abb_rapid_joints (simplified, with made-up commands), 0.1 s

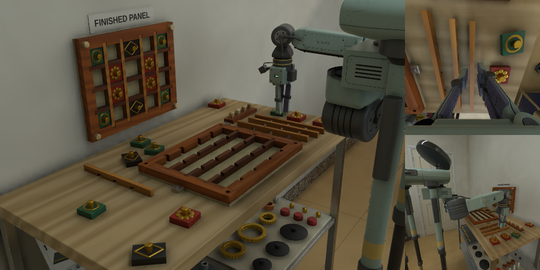R joints 98 101 -79 111 -76 96 15, 566 -291 63, 0 0 -100, 1 -100 0, 20. Torso joints 619. Base. Camera -95 995 548, 57 -73 -38, -79 -61 -3
MoveAbsJ [97.7,100.9,-79.0,111.5,-75.8,96.1,15.3], v10, fine, tool0;
g_MoveTo 19.6;
Set_torso [618.8];
Set_base [0.0,0.0,0.0];

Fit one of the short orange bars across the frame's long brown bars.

MoveAbsJ [97.8,100.7,-79.3,111.8,-76.2,95.8,15.4], v20, fine, tool0;
g_MoveTo 19.1;
Set_base [-0.2,0.0,0.0];
